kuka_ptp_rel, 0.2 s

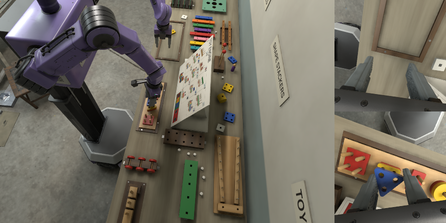R joints 128 -14 24 104 -8 -42 25, 390 -63 90, -17 -9 -98, -49 87 1, 47. L joints 140 51 9 122 -67 -51 -27, 399 321 110, 0 0 -100, 100 7 0, 62. Torso joints 817. Base. Camera 551 -605 950, -6 49 -87, 99 14 1

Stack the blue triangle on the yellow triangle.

R: PTP_REL {A1 -0.22, A2 -0.17, A3 -0.11, A4 -0.04, A5 -0.10, A6 0.29, A7 -0.02}
R: GRIP(36.0)
L: PTP_REL {A1 0.15, A2 0.09, A3 -0.14, A4 0.10, A5 -0.09, A6 0.01, A7 -0.01}
